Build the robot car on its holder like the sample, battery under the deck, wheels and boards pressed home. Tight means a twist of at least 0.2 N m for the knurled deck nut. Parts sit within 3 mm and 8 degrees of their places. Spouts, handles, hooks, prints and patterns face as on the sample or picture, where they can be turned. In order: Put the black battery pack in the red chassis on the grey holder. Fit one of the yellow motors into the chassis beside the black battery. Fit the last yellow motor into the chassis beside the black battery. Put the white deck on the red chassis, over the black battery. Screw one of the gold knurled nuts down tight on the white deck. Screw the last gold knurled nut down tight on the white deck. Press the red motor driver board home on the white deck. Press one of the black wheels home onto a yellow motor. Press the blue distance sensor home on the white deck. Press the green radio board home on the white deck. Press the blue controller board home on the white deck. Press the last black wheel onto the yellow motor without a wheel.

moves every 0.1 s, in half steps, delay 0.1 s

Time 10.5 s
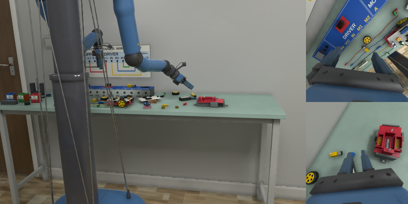C514 R561595713575564516521500402020e474536639 L406564757502600501534500406094e375528686

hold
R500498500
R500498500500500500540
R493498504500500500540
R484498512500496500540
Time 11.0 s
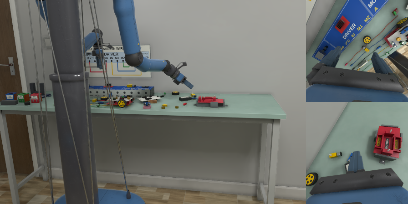C514 R561594713575564516521500402000e474536639 L406564757502600501534500406094e375528686

R470510523500490500540
R456526534500482500540
R458538533500478500538
R469542527500482500500
R483536516500488500500
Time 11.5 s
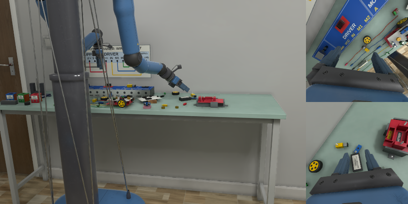C514 R552601720572564526534500406055e473536639 L406564757502600501534500406094e375528686

R491526508
R496514501
hold
hold
R500500500
R500500500
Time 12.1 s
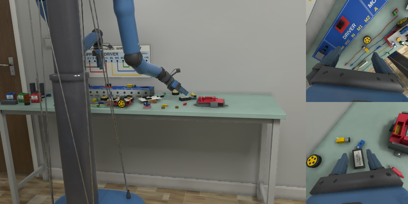C514 R550605722571564528537500407057e473536641 L406564757502600501534500406094e375528686

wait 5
R498500500
hold
hold
R502506500500498500500
R504514501
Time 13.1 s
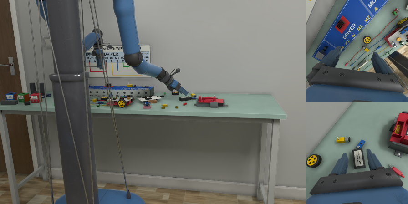C514 R550606722571564528537500407057e473536641 L406564757502600501534500406094e375528686

R507520503
R507522503
R507518503
R504514501
hold
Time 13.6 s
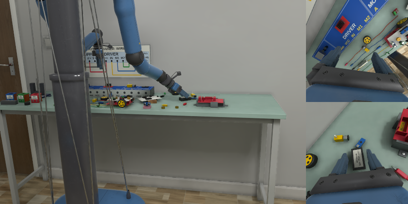C514 R552611723571564529538500407057e476535644 L406564757502600501534500406094e375528686

hold
hold
R500500498500500502460
R500502500500500502460
R500502500500500500460
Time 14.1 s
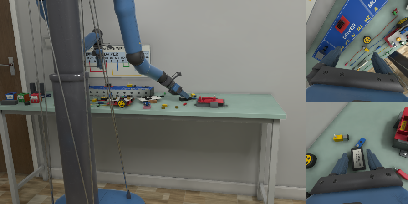C514 R552612723571565529538500407057e476535645 L406564757502600501534500406094e375528686

hold
R500500500500500500460
R500500500500500500462
hold
hold
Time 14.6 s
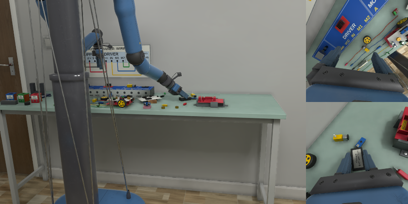C514 R552612723571564529538500407037e476535645 L406564757502600501534500406094e375528686

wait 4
R500486498
R500468498
R503440497500502500500
R509420492500504500500
R519408484500512500500
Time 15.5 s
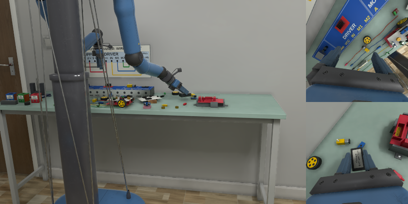C514 R552603722571565528537500407037e474536641 L406564757502600501534500406094e375528686

R531408473500520498500
R545424462500526498500
R556450453500532500500
R561474450502536500500
R561494448500538498500
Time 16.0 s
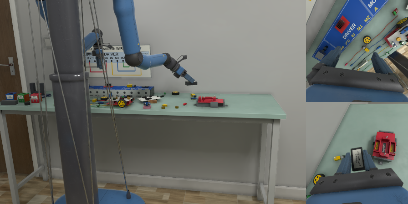C514 R563583713575565512515500401037e474536639 L406564757502600501534500406094e375528686

R557512449500536500500
R553522452500534500500
R544528458500530500500
R534530468500522500500
R520526479500514500500
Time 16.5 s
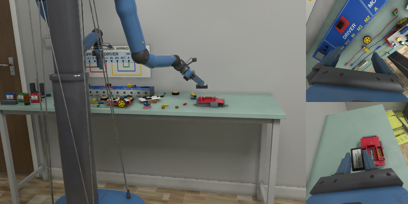C514 R578589700575565488484500401037e482534646 L406564757502600501534500406094e375528686

R508520490
R502510498500502500500
hold
hold
hold
hold
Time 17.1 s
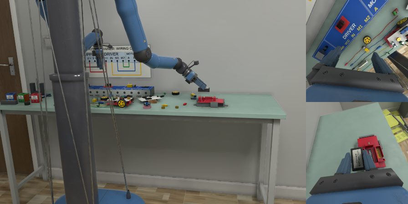C514 R580592698575565484479500402037e486532649 L406564757502600501534500406094e375528686

hold
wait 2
R501500487
R506502472500500498500
R510506453
R512510442500500498500
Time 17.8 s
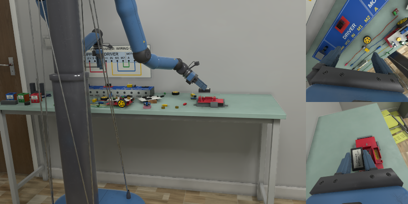C514 R581593692575564484479500402037e484534645 L406564757502600501534500406094e375528686

R509516447
R507520464
R503522483
R499524496
R500524502
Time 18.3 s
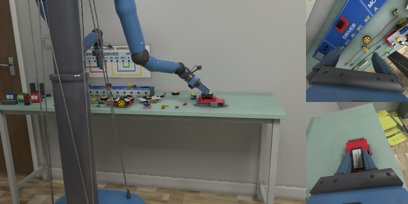C514 R582598684575564484479500402037e483535641 L406564757502600501534500406094e375528686

R500524500
R500520500
R500516498
hold
R498502500
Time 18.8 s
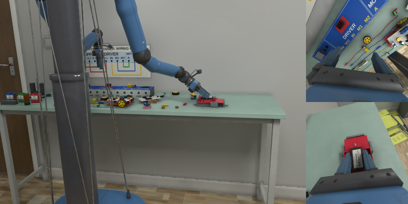C514 R583604684575564484479500402037e485534643 L406564757502600501534500406094e375528686

hold
hold
R500500500500500500510
R500500500500500500506
hold
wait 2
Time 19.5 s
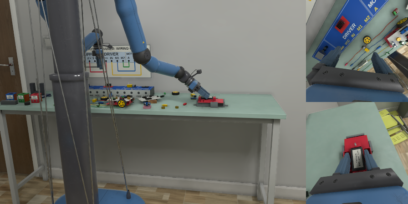C514 R582604684575564484479500402043e485534643 L406564757502600501534500406094e375528686

hold
R496488501 L494502493501502496483
R490476502500500500517 L487508486502504491500
R482460504503502505500 L481518479505508483500
R475444509508504510500 L478528474509512476500
R475432516514508516500 L480536472510514469500
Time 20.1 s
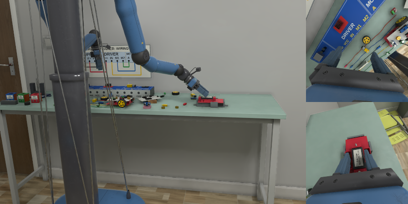C514 R580597685573566485479501402044e481535640 L403567754512599503529500404077e370532678

R475432516518510519500 L482540473509516467500
R479440519521510520500 L483540477507516466500
R483454518518510519500 L485542477507516466500
R489470515515508513500 L487542476505516466500
R492484510512506510500 L487542476503516467500
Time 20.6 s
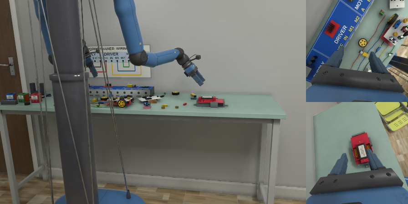C514 R574582689561578491470512405060e480535640 L399577748540592507516500401077e363536666

R495498507509504506500 L485542477503514467500
R497504503 L485544477503514465500
R498506500502502502500 L485544477503516465500
L485544477501516467500
L485544477499516467500
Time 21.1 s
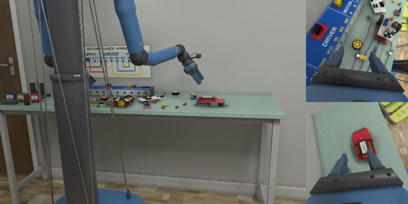C514 R573581691557582495466518408060e481535640 L395589741568573501501500400077e359537661

L485544479498516470500
L488542480499512474500
L490536484498510480500
L494528489499506488500
L495518495499504494500
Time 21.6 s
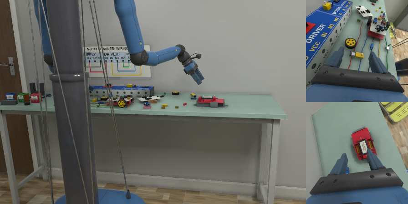C514 R573582691557582495466518408060e481535640 L391601736585552490489500401077e355535671

hold
L500502500500500500500
L502500498
hold
hold
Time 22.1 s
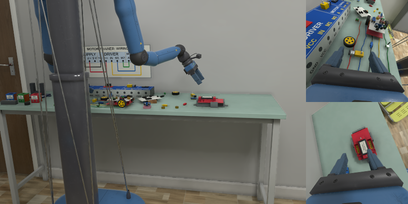C514 R573582691557582495466518408060e481535640 L391603735586550489487500401077e354534673

hold
L506510499
L509520496
L513528495500502502500
L514532499
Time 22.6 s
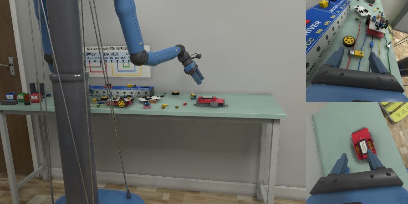C514 R573582691557582495466518408060e481535640 L392605734586550489487500401077e354534674

L512530499500500500500
L510526498
L508520500
L506516499
hold
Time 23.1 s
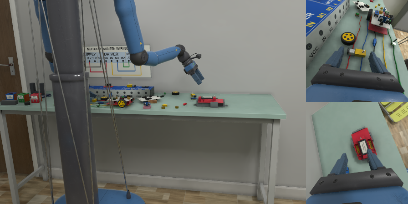C514 R573582691557582495466518408060e481535640 L395613734586550488487500401077e354532681

L502502498
hold
L500500500500500500460
L500500500500500500460
L498500500500500500460
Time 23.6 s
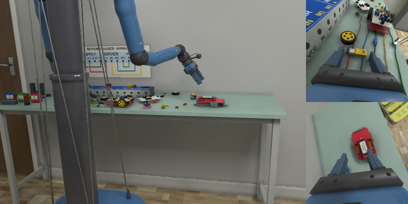C514 R573582691557582495466518408060e481535640 L396614734586550488487500401077e354531682

L500500500500500500460
L500500500500500500460
L500500500500500500490
L500500500500500500490
L500500500500500500490
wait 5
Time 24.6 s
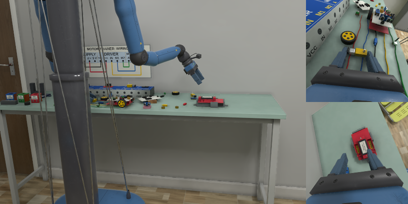C514 R573582691557582495466518408060e481535640 L396614734586550488487500401059e354531683

L500492500
L500478500
L500450500
L500424500
L502410498
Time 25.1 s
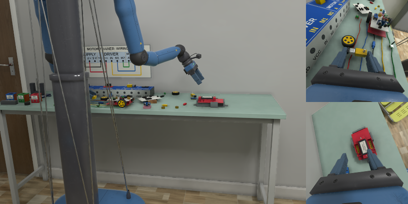C514 R573582691557582494466518408060e481535640 L395607734585551488487500401059e355533676

L502406498
L500416498
L500434500
L500462500
L500484502
